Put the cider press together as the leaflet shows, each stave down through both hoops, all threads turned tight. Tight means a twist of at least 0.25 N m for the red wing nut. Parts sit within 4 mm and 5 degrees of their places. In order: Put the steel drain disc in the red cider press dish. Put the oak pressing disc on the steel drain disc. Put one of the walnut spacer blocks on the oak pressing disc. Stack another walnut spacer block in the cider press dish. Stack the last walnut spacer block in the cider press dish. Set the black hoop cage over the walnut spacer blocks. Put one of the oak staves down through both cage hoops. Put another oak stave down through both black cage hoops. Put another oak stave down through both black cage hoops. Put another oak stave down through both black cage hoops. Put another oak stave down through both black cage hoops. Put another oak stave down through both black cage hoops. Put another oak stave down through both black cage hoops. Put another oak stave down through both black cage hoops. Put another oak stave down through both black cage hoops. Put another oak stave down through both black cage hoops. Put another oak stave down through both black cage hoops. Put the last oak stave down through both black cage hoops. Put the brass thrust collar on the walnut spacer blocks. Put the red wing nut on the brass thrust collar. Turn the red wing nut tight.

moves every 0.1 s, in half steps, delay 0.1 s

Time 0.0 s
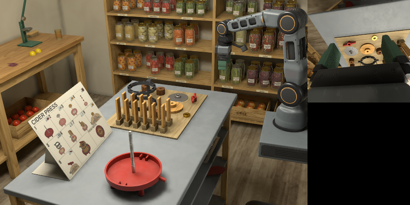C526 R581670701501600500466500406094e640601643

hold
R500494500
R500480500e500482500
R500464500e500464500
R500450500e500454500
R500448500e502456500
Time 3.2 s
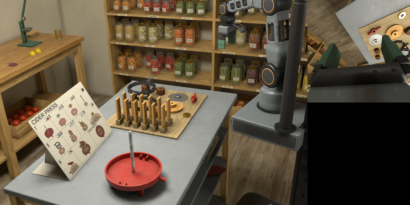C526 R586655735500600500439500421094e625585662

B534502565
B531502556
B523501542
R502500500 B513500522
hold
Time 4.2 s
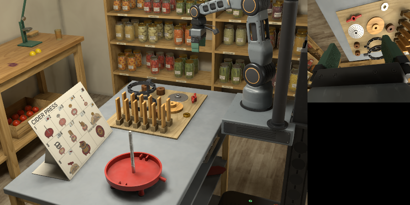C526 R552655729501600500459500409094e606585667

R490514510500500498500
R479532521498500496500
R462560538496498490500
R452582548493498484462
R448600553491496476500
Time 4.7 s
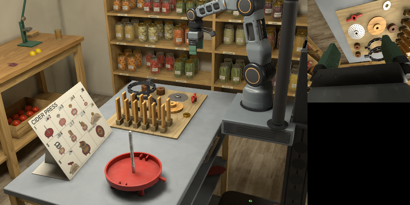C526 R548662733504600498459500409094e600587673

R448610551489496473500
R452614546489496471500
R458618544489496471500
R462622542489496471500
R464624540489496471500
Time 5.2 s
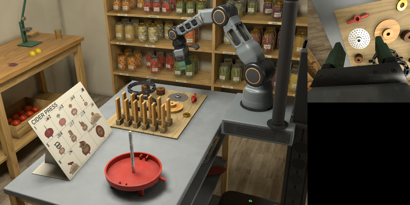C526 R535689746528595488462500407065e576606696

R467620532493496476500
R475616525495496482500
R485592517497498488500
R492562510498500494500
R496528504
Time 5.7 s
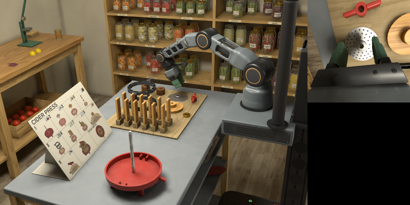C526 R528719753546587483465500406056e560637709

R500510502
hold
hold
R500504498
R500512498
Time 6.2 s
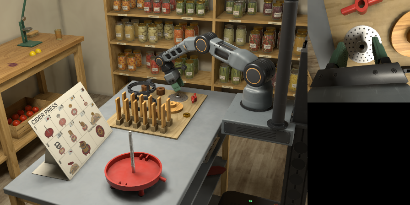C526 R528723754547587482465500406056e559641710

R502526496500498500500
R502538496
R500544498
R500542500
R500530500
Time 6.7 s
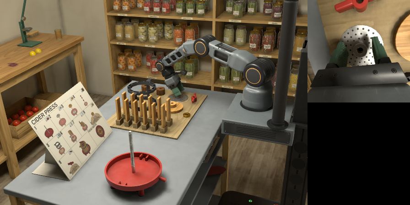C526 R528731753547587483466500406056e558645710

R500516500500500500494
hold
R500502500
hold
R500500500500500500494
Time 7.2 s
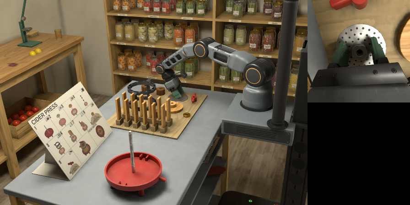C526 R528734753547587483466500406050e558648711

hold
R500500500500500500494
hold
R500500500500500500494
hold
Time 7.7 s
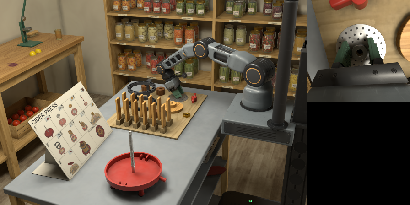C526 R528734753547587483466500406036e558648711

R500500500500500500494
hold
R500498500
R500490500
R500478498
R497452488500498500500
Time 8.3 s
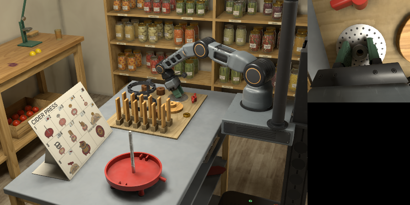C526 R528733753547587483466500406036e558648711

R493428474500492500500
R484412451502478500500
R478410427500464500500
R472416409500448500500
R467422399500436500500
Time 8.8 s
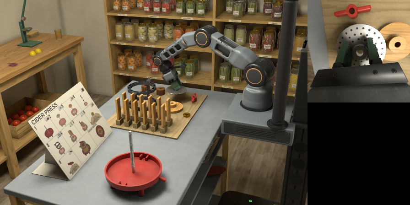C526 R525715741549587492484500401036e558630703

R465432396500430500500
R465438392500424500500
R463444390500420500500
R461446388498414500500
R459452388498412500500
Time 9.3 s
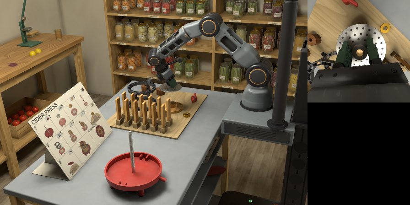C526 R515698714543587525550501413036e560610679

R457454388500410500500
R454456382500408500500
R454458380500406500500
R456460380500404500500
R456462380500404500500
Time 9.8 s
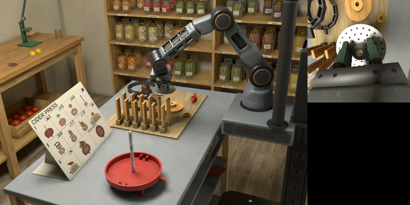C526 R503687684510587548598500479036e569599660

R454466378500404500500
R452468376500406500500
R454470372500408500500
R454470370498410500500
R456472370498412500500
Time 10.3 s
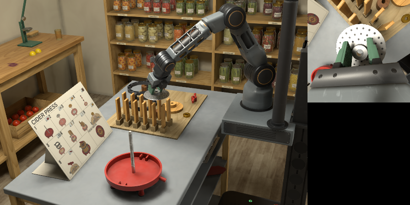C526 R491679651471587540580499560036e577594650

R456472368500414502500
R458476366500418502500
R460480368498424502500
R460484370498430500500
R460486368498436500500
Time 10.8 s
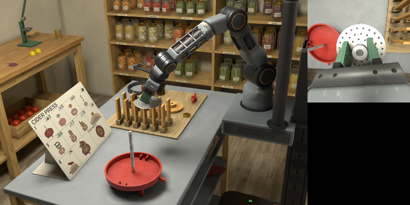C526 R480673617451587510519499598036e577595643

R464494374498450500500
R468500385498464502500
R476504411498478502500
R485506445498490500500
R493504476
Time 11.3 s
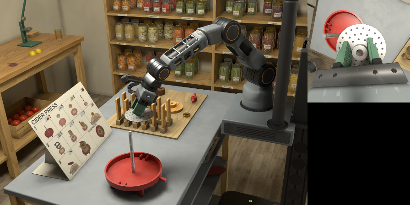C526 R472673588450586492483499599036e569604633

R496500494
hold
R500498502
R500498500500502500505
R498498490
R493500476
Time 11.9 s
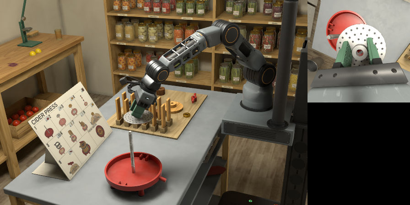C526 R471673586451586492483500599036e567606631

R484500457500500498500
R479500439
R475500429502500498500
R474502427502500498500
R479506441
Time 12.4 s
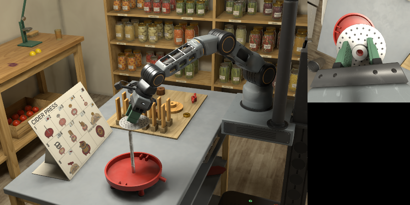C526 R467674574452587493483499599036e561616624

R486512459
R493518478
R498526492
R498536500498500506500
R500544502497500512500
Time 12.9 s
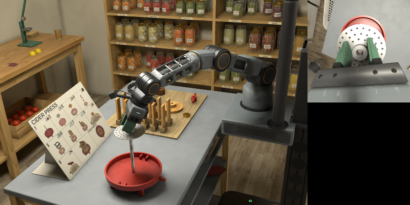C526 R463678564452588493483499599036e557629617

R498546502495500526500
R498548502494500534500
R498544502494500536500
R498538502494500532500
R498542502495500530500
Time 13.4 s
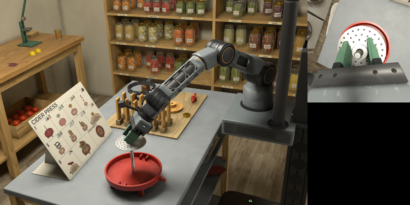C526 R464690564434574490484499599036e560623617

R500552502495500528500
R500564502495500524500
R500572500495498520500
R500576500497500518500
R498578500497500516500
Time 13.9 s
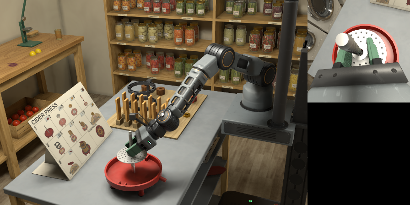C526 R464705564419557486483500599036e559627615

R498568500497500514500
R498556502496500510500
R498544502498500508500
R500526502
R500512502500500502505
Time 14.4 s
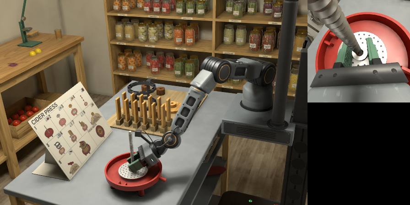C526 R464722565413548485483500599034e556639611

R500502500
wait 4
R500500500500500500516
hold
hold
hold
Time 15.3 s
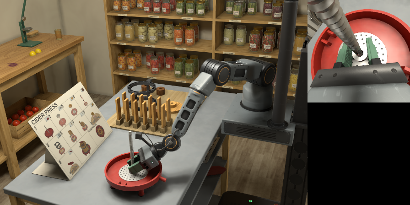C526 R464724565413547485483500599033e556641611

hold
hold
hold
hold
hold
hold
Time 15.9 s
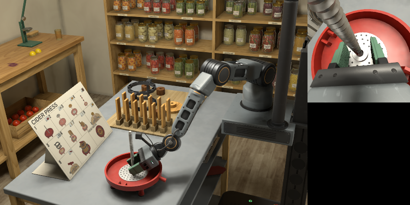C526 R464724564413547485483500599049e556641610

R504496502
R510488504
R520472505
R535454512
R547438528500502498500
R559430551500508496500
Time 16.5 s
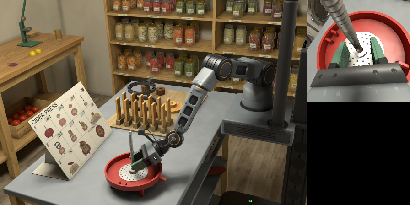C526 R468718566413547485483500599049e558634611

R562430577502514494519
R559438599502522492500
R556446617502530492500
R550456626500536490500
R546462632499540488500
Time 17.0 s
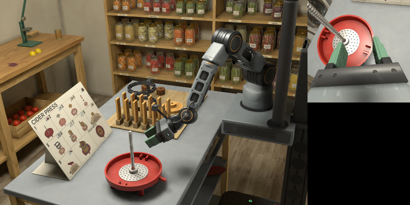C526 R484701586414551498497500600063e569610621

R545468636499542488500
R543474638499544486500
R543478638497546486500
R541480640495548486500
R539486642495550486500
